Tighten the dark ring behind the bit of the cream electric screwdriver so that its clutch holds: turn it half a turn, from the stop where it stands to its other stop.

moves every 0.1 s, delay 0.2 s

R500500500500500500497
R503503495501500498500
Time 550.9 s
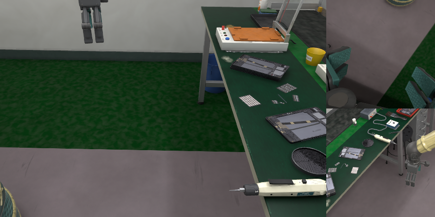C535 R450575455500600500480500598112e362448411

R508508486503500494492
R514515474505501490500
R520521463507501486495
R524525458507501484500
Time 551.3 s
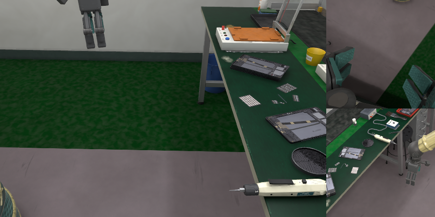C535 R453579449508600504480498598104e363447407

R525525457507500483495
R525525457507500482500
R525525457507500482495
R526526457506500482500
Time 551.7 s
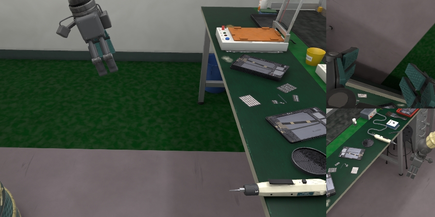C535 R464589431531594514479492598093e369448392

R526525457505500482495
R527525457504501482500
R528524457504501481495
R528525458503501481500
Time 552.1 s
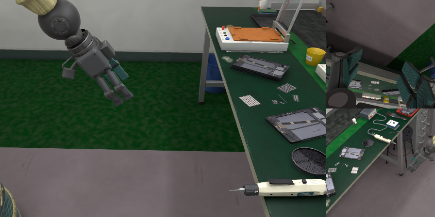C535 R474599415551583521477490597081e377453380

R528525458502502482495
R529524459502502482500
R529523459502503481495
R530524458501504481500
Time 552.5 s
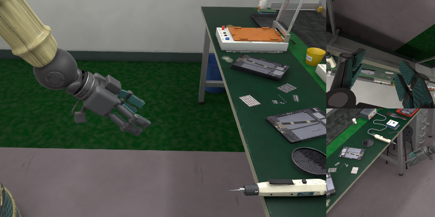C535 R486609397571566523476492597070e389464365

R532523459500504481495
R533522461500505481500
R534522461501506481495
R537522462501506481500
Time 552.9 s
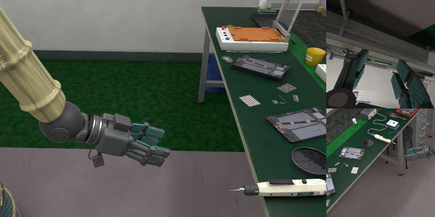C535 R501620377589541519481498598059e404486352

R539520464501507481495
R542517469501507481500
R546514473501508481500
R541510481501507484500
